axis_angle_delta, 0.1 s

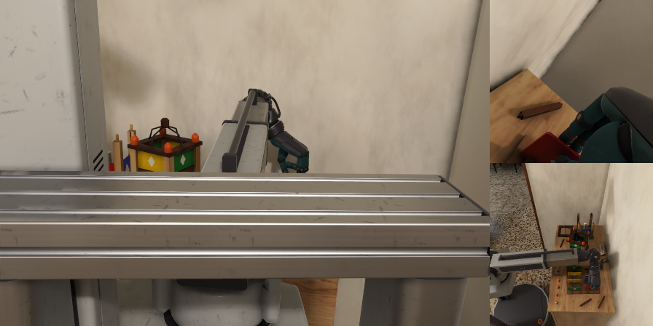R 684 -211 1038, 0 0 -100, -19 -98 0, 8, tips 15 36 122, 23 60 122, 6 56 123, -9 32 78, -18 32 70. Base. Camera -527 5 1492, 94 -6 -33, -5 -100 3

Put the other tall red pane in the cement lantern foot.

position: 0.0 0.0 0.0; gripper: 0.1; thumb: 0.0 0.4 0.0; index: 0.0 -0.2 0.0; middle: 0.0 -0.5 0.0; ring: 0.0 0.0 -0.1; little: 0.1 0.0 0.0
base: 0.0 0.0 0.0
